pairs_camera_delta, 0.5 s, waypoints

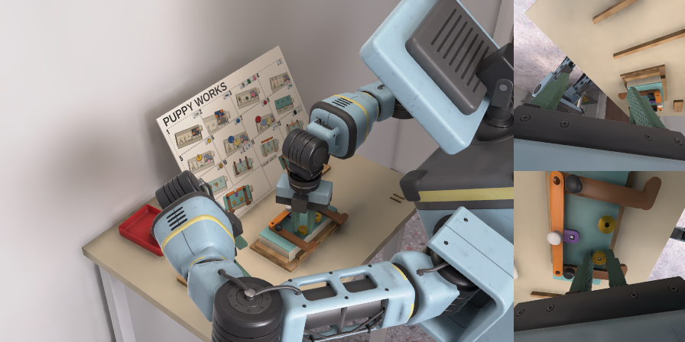R 101 120 1450, 2 78 62, 96 17 -24, 21. L -25 174 1282, 51 63 59, -15 -61 78, 90. Base. Camera 1068, -1 -78 -63

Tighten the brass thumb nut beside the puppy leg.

R: rotation rx=+0.0 ry=+0.4 rz=+0.4 grip=+15 | L: position x=+0 y=+0 z=+0 | base forward=+0 left=+0 turn_left=+0.0
